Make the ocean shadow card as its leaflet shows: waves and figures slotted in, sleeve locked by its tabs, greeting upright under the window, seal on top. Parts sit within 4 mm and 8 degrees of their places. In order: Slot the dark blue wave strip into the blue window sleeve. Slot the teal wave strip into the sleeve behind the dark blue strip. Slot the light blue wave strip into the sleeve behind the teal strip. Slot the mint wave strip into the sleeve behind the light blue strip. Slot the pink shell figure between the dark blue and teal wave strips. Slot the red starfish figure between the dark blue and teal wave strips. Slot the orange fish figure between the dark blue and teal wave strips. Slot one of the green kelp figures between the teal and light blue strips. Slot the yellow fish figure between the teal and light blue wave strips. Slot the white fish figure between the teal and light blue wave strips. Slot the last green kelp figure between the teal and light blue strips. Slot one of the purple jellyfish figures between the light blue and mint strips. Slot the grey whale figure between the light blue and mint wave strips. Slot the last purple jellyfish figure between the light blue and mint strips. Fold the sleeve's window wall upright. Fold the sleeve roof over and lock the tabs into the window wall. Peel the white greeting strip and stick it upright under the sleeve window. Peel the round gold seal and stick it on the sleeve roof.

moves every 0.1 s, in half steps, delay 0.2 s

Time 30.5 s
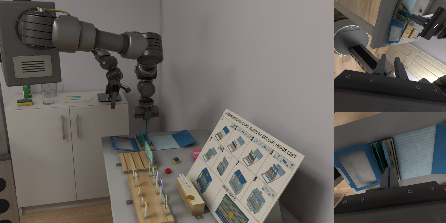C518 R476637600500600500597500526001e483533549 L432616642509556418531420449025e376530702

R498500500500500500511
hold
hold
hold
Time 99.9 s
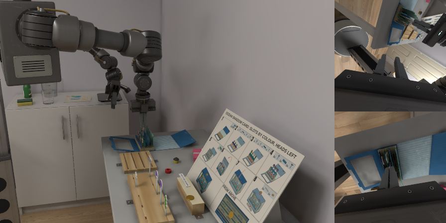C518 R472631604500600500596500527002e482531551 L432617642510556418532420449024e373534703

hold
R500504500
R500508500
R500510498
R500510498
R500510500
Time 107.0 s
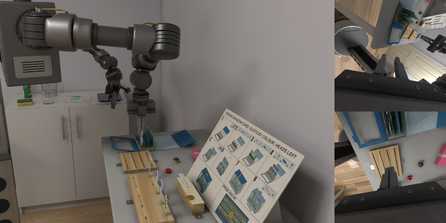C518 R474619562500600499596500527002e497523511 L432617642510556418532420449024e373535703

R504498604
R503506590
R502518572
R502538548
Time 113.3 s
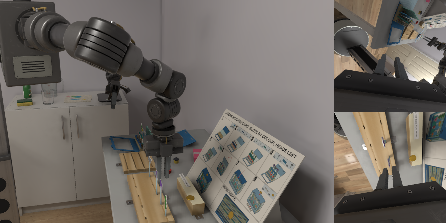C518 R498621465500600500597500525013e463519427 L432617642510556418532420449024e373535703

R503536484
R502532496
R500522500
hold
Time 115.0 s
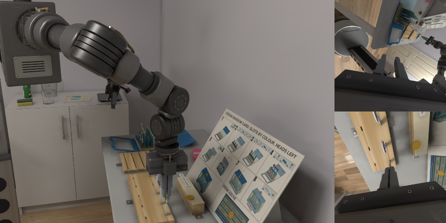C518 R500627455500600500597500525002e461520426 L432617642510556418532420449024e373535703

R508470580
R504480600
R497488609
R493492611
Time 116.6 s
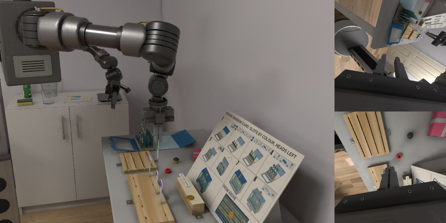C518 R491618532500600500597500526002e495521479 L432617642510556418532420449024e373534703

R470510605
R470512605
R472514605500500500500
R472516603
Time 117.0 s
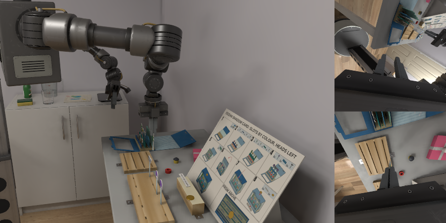C518 R485620554500600500596500527002e497524501 L432617642510556418532420449024e373534703

R474518596e480514596
R478520582
R485524557
R492526531
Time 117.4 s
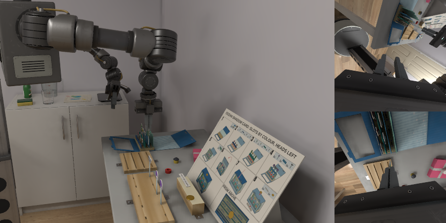C518 R480623576500600500596500527002e494528523 L432617642510556418532420449024e373534703

R499522508
hold
hold
hold
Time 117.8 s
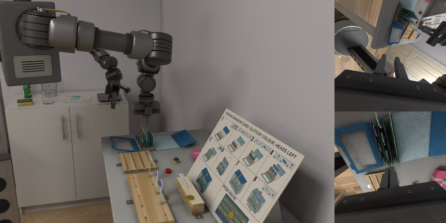C518 R477628584500600500596500527002e491532531 L432617642510556418532420449024e373534703

hold
R500500500
hold
R500502498
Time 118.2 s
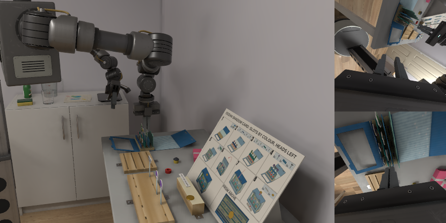C518 R478628584500600500596500527002e491532531 L432617642510556418532420449024e373534703

R500504496
R500506498
R500508500
R500510500
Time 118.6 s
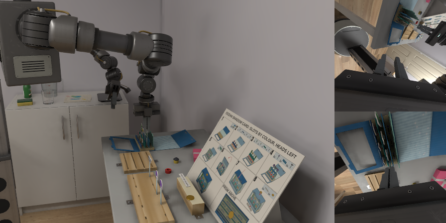C518 R478629583500600500596500527002e491532531 L432617642510556418532420449024e373534703

R500510500
R500508500
R500508500
R500508498
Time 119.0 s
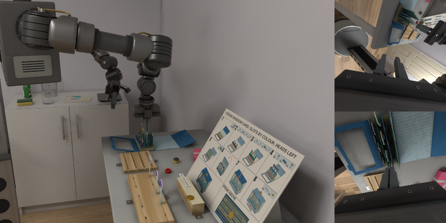C518 R478631583500600500596500527002e491534531 L432617642510556418532420449024e373534703

R500506498
hold
hold
R500500500500500500511
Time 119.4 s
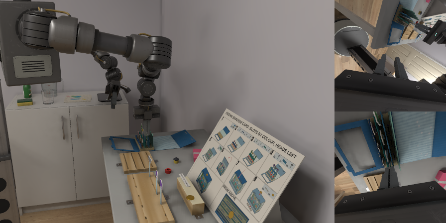C518 R478632583500600500596500527002e491535531 L432617642510556418532420449024e373534703

hold
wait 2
R500496500
R500480498
R502460496
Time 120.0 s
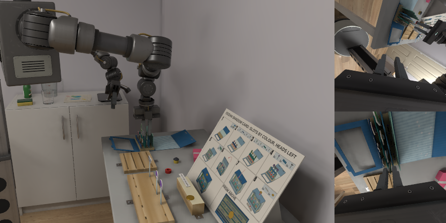C518 R478632583500600500596500527013e491535531 L432617642510556418532420449024e373534703

R504454480
R509458461
R514468429e523470432
R518476404e523472412
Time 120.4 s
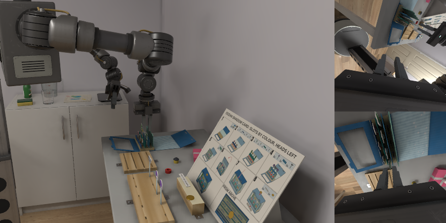C518 R478626582500600500596500527013e492531529 L432617642510556418532420449024e373534703

R519484388
R519488386
R517490384500502500500
R517490386
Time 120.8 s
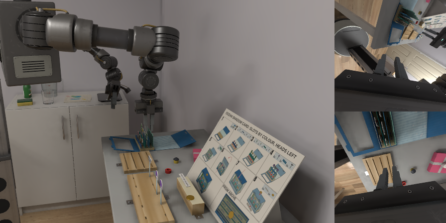C518 R481620564500600500596500527013e497525512 L432617642510556418532420449024e373535703

R517490386
R517492384e483480383
R515492386498502500500
R513494387
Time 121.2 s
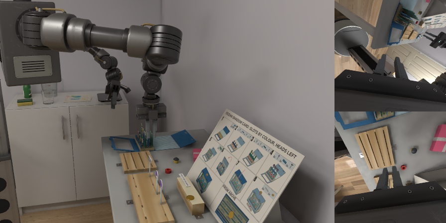C518 R485618540500600501597499526013e496523486 L432617642510556418532420449024e373535703

R515494386
R515498384
R515502384
R513506387
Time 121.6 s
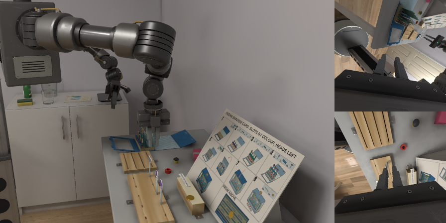C518 R488617516500600500597500525013e489520462 L432617642510556418532420449024e373535703

R514514395
R511522411
R509532437
R505538465e489508489
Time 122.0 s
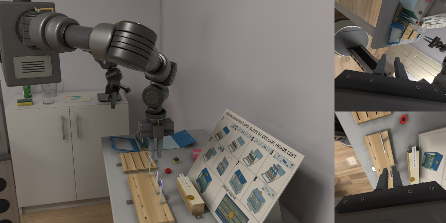C518 R491618493500600500597500525013e477520442 L432617642510556418532420449024e373535703

R503536488500502500500e502504502
R500530498
R500516500
hold
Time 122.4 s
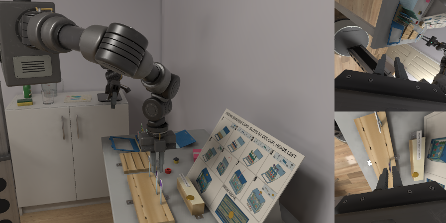C518 R492625484500600500597500525013e473522437 L432617642510556418532420449024e373535703

hold
hold
R500500502
hold
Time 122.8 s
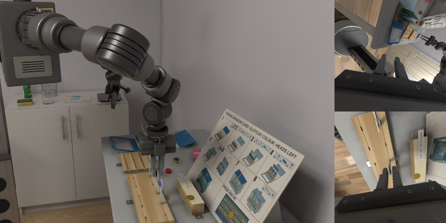C518 R492628484500600500597500525013e474522438 L432617642510556418532420449024e373535703

hold
R500500502
hold
hold
hold
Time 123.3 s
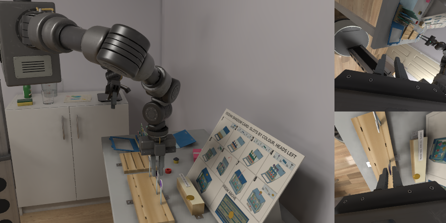C518 R492628484500600500597500525013e474522438 L432617642510556418532420449024e373535703

R498500502500500500487
hold
R500500500
hold
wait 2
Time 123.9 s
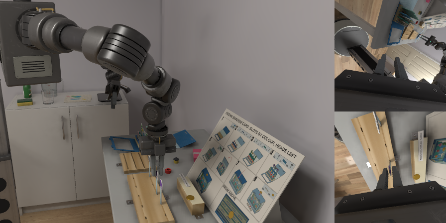C518 R492628485500600500597500525013e474523438 L432617642510556418532420449024e373535703

hold
hold
R500488500
R500468500
R500456506
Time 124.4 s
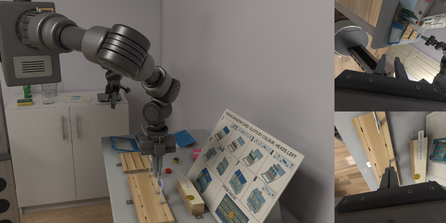C518 R492628484500600500597500525002e474523438 L432617642510556418532420449024e373535703

R503458514
R503468538
R506480572
R504490598
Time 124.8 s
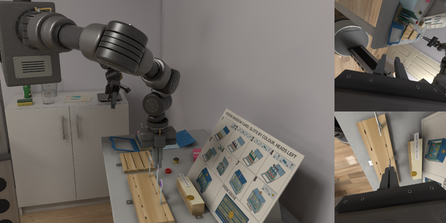C518 R493620486500600500597500525002e473520437 L432617642510556418532420449024e373535703

R501494610500498500500
R495492615e560496602
R489488615
R487486613
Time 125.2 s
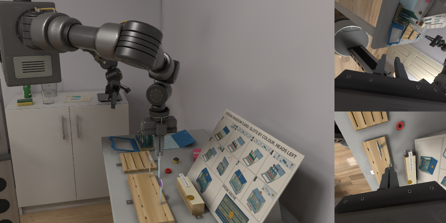C518 R493617504500600500597500525002e483520451 L432617642510556418532420449024e373535703

R483484614
R483482612
R483482612500498500500
R481480612e519484617
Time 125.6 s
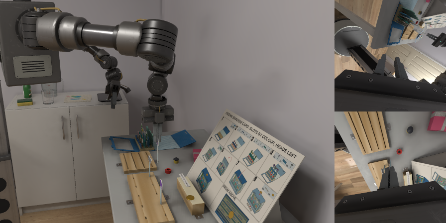C518 R491615528500600500597500525002e494519473 L432617642510556418532420449024e373535703

R477478612e514466621
R479476610e505464616
R477474610e495476613
R477476610500498502500e489484609
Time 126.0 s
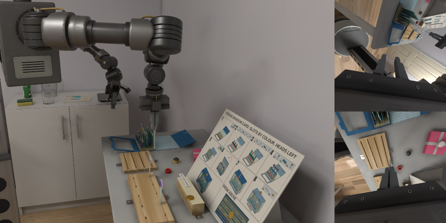C518 R487611551500600500597500526002e498516497 L432617642510556418532420449024e373535703

R477478610e482488606
R477480612e475472608
R475482610e467472609
R477486612e462482603
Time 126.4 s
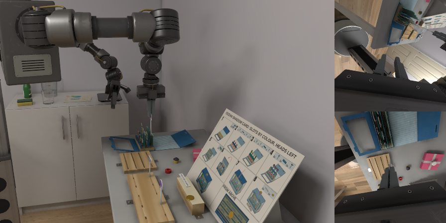C518 R482606574500600500596501527002e496512520 L432617642510556418532420449024e373534703

R476502606
R481522592
R488542571
R492564547
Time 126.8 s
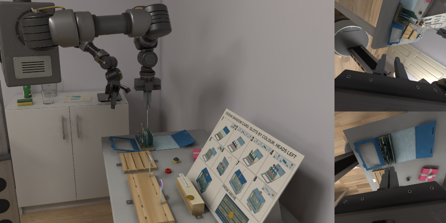C518 R477604597499600499596501527002e488509543 L432617642510556418532420449024e373535703

R496578528
R499576512
R500558504
R500534498
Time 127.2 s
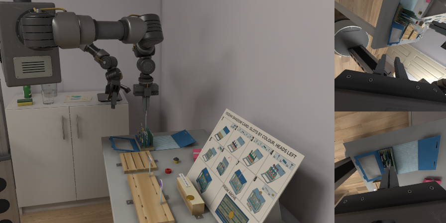C518 R475616608499600499596501527002e481519554 L432617642510556418532420449024e373535703

R500514498
hold
hold
hold
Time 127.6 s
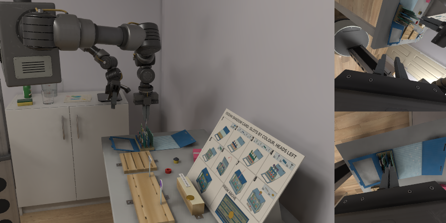C518 R475624609500600500596500527002e480525556 L432617642510556418532420449024e373535703

hold
R500500498
R500498496
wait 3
R500504500
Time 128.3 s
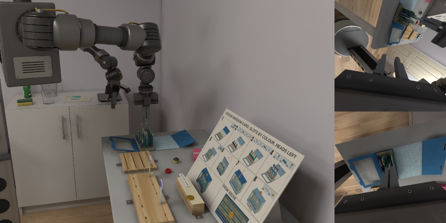C518 R475624608500600500596500527002e480525555 L432617642510556418532420449024e373535703

R500506500
R500510500
R500510500
R500510498
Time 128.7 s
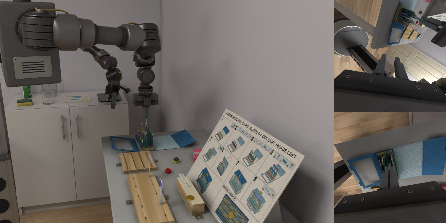C518 R475625609500600500596500527002e480525555 L432617642510556418532420449024e373535703

R500508498
R500508500
R500508500
R500508500
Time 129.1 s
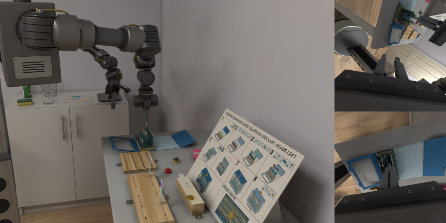C518 R475627608500600500596500527002e480527555 L432617642510556418532420449024e373535703

hold
hold
R498500500500500500511
hold
hold
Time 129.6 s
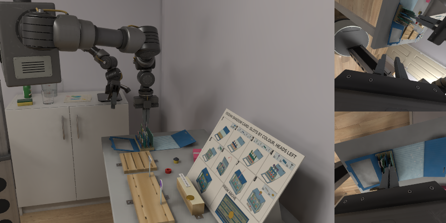C518 R475628608500600500596500527002e479528556 L432617642510556418532420449024e373535703

hold
R500496500
R500480498
R502462496
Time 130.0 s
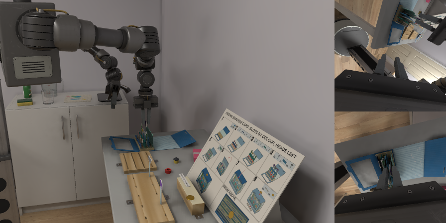C518 R475628609500600500596500527013e479528556 L432617642510556418532420449024e373535703

R503454486
R506458469
R507470439
R511484413
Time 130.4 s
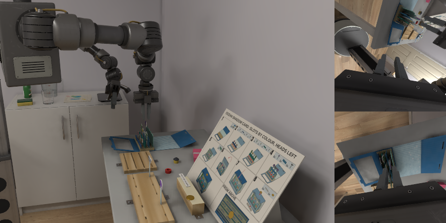C518 R475620607500600500596500527013e481523554 L432617642510556418532420449024e373535703

R514492395
R513496391500502500500
R513496387e536488401
R511496389e530488403
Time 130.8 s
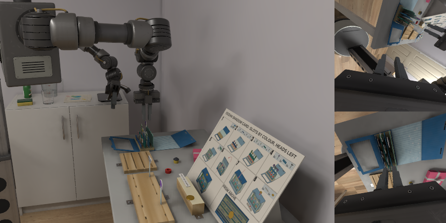C518 R478617588500600500596500527013e490520539 L432617642510556418532420449024e373535703

R509496391e522488400
R509498389e518492396
R511496389500502500500
R511502387
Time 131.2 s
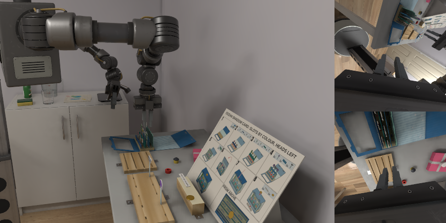C518 R480616565500600500597500526013e496518518 L432617642510556418532420450024e373535703

R511498391
R509502389
R509506389e485496387
R509512391e477500389
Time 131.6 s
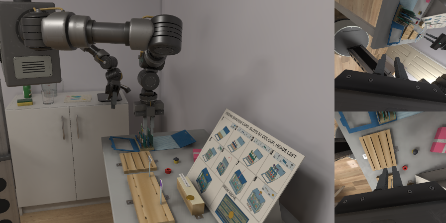C518 R482616542500600500597500525013e498517494 L432617642510556418532420449024e373535703

R508520397e472506398
R509528407
R507534435
R505536463
